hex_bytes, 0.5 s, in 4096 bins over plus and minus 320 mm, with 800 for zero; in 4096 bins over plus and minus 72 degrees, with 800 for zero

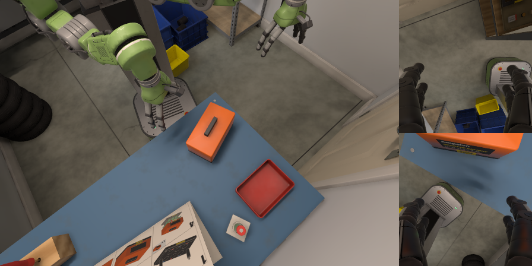R -147 540 304, 5 100 0, -32 2 -95, 126, tips 18 -74 147, 18 74 147, -18 74 147, -18 -74 147. L 258 541 551, 3 100 -5, -94 1 -35, 126, tips 18 74 147, 18 -74 147, -18 -74 147, -18 74 147. Base. Camera 675, -6 93 36, 100 7 0

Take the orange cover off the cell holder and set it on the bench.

7FF8028008008008000008008008008008008008008008008008008008018027FF8008008000008008008008008008008008008008008008008FA5E692C
